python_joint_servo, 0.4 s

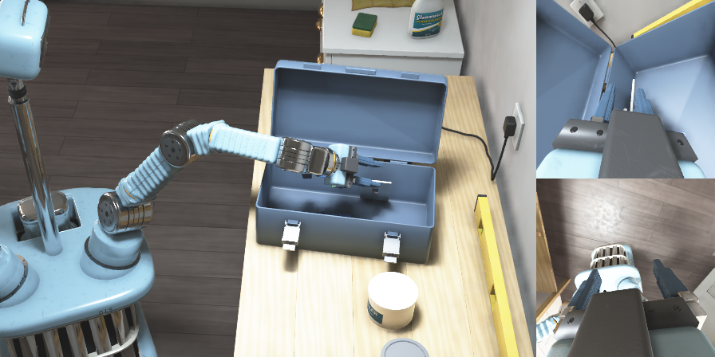R joints -22 9 1 71 -19 107 19, 424 -202 70, 0 0 -100, 0 -100 0, 94. L joints 15 16 -18 52 -62 61 11, 443 737 125, 9 89 -45, 66 -39 -64, 37. Torso joints 252. Camera 1745 -34 1440, -70 27 -67, 36 93 1
right.servo_j([-0.392, 0.154, 0.015, 1.240, -0.339, 1.874, 0.325])
right.gripper.move(0.094)
left.servo_j([0.265, 0.278, -0.316, 0.905, -1.084, 1.061, 0.194])
left.gripper.move(0.037)
torso.move(0.252)

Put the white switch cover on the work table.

left.servo_j([0.261, 0.269, -0.323, 0.972, -1.097, 1.027, 0.264])
left.gripper.move(0.031)
